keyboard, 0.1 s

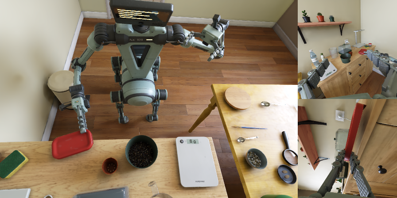R -242 727 265, 35 0 -94, 5 100 2, 16. L 248 448 534, -60 7 -79, -80 -9 60, 116. Camera 762, 8 85 53, 100 -9 0

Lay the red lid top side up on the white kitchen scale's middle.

R> r4 x16
